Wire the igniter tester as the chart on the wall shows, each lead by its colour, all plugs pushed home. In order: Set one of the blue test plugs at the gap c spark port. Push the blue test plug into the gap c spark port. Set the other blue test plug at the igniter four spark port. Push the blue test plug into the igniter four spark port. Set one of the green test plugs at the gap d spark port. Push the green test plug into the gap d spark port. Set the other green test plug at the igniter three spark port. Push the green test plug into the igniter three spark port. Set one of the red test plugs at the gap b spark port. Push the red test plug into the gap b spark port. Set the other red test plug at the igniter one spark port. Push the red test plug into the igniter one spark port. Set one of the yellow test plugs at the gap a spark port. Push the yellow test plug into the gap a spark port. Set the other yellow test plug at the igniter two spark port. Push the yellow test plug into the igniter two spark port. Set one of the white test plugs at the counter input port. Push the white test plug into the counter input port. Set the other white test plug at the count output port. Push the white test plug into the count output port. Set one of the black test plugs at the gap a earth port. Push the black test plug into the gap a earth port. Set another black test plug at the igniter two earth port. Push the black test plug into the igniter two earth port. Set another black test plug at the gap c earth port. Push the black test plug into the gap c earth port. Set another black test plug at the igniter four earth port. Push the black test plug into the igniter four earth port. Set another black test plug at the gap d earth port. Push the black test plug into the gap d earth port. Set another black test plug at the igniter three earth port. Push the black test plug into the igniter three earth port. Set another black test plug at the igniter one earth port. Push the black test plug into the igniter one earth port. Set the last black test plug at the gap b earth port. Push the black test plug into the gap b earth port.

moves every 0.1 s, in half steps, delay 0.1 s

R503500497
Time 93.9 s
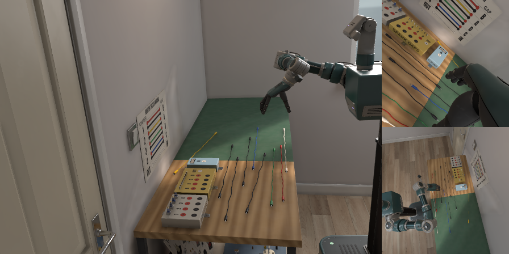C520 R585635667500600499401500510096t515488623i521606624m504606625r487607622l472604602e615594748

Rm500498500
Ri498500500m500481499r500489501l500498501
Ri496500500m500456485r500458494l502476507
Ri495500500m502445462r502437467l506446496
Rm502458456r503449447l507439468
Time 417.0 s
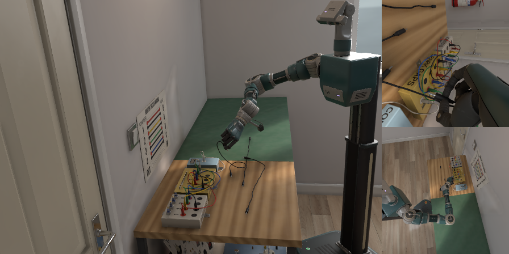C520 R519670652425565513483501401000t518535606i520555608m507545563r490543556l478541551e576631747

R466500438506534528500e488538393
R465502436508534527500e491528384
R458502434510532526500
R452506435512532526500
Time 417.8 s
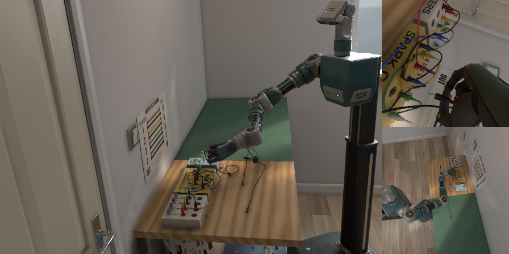C520 R498674628423534554442497418000t518535606i520555608m507545563r490543556l478541551e578639698

R485536495502508506500
R496532500t502508496
R501522502t502505498i500495497m500501499l500501500
Rt501503499i499497498m500501500
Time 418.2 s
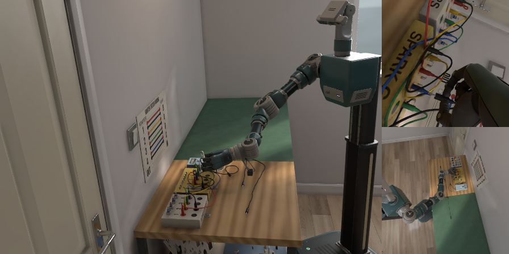C520 R496680628424531557439497421000t519535606i520555608m507545563r490543556l478541551e581641692

R503502501m500500501r500500501l501500501
Rm500499502
Rl501499502
hold
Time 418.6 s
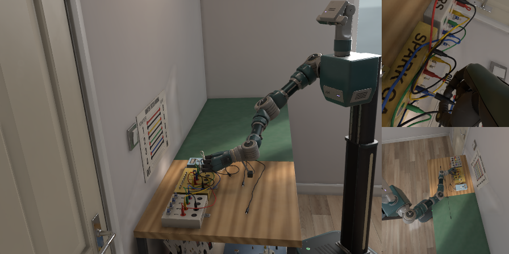C520 R496680628424531557439497421000t519535607i519555608m507544564r490543557l478541552e581641692

R500498500503500501500
R496500500506500500500
R495508498507500497500
R497518497
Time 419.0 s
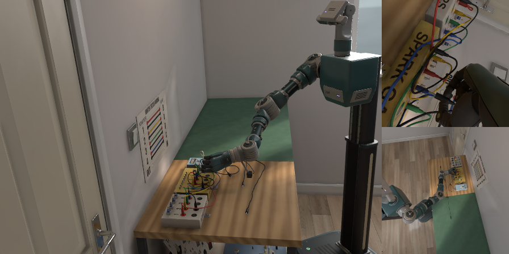C520 R494682628424530558439500421000t519535607i519555608m507544564r490543557l478541553e581640690

R501524497
R502526499
R503522501
R504514500
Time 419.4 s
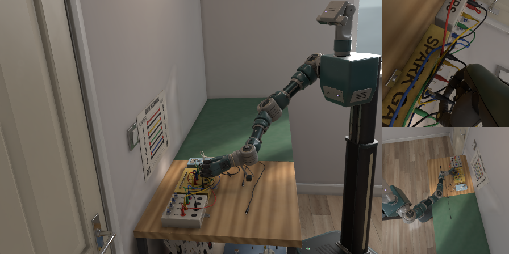C520 R494687628424530558439501420000t519535607i519555608m507544564r490543557l478541553e584642687

R507508502
R511502502
R514500503
R515498505
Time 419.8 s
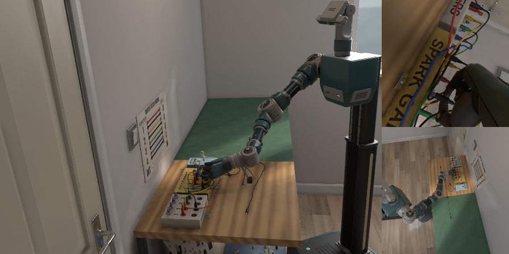C520 R495688628424530558439500421000t519535607i519555608m507544564r490543557l478541553e584643688

R515498505
R514498503e496498506
R510500503
hold
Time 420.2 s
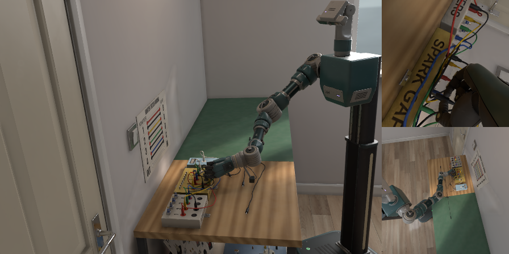C520 R498688629424530558439500420000t519535607i519555608m507544564r490543557l478541553e583643690

R500498500
R494496496
R492496495
R494500496
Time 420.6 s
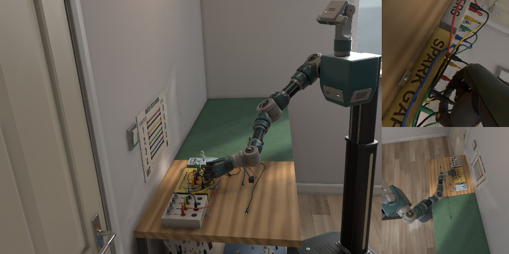C520 R496688628424530558439501421000t519535607i519555608m507544564r490543557l478541553e583642689

R497502497
R499504498
R502504499
hold
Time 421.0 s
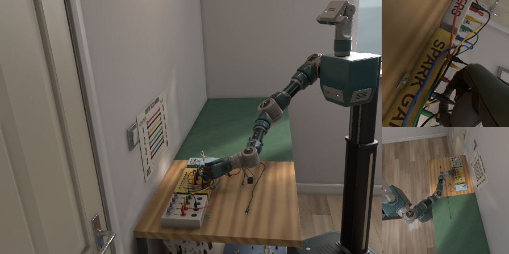C520 R495689628424530558439500421000t519535607i519555608m507544564r490543557l478541553e584642687

hold
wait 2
Rt500505497i501496498m500500501r500499501
R503500501t500508496i501493496
R503504501t501509495i502492495m500500499r500500499l500500499
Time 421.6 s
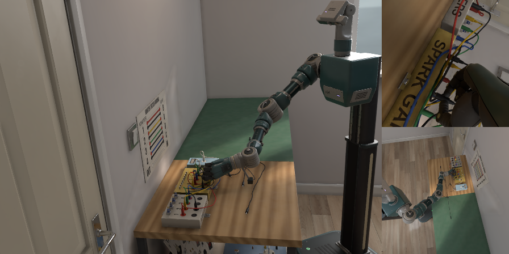C520 R495689628424530558439500420000t518535606i519555608m507544565r490542558l478541553e584642687

R503506501t501509496
R504508500t501509495i502491495m500501498r500501498l500501499
R504510500t501511495i501489494l500501499
R504512500t502513493i502487492
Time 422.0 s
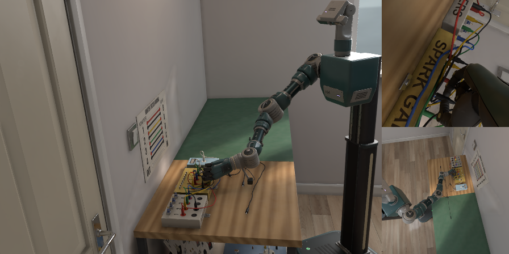C520 R495690628424530558439500420000t517536606i521556608m507545563r490543556l478542551e584643686

R505512502t503514492i501485490
Rt503516491i501483488
R503504501t505518490i504483488
hold
